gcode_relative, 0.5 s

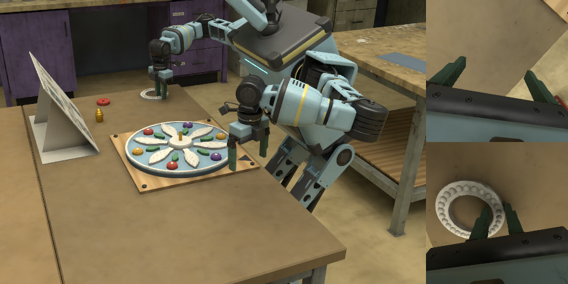R 383 -446 20, 1 0 -100, -35 94 0, 29. L 405 407 145, -1 0 -100, -96 -30 1, 110. Base. Camera 1001 1499 835, -36 -81 -46, -92 40 1

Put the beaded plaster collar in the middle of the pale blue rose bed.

T1 G91 G1 X0.1 Y1.0 Z23.6 A0.0 B0.0 C0.0 S11.9
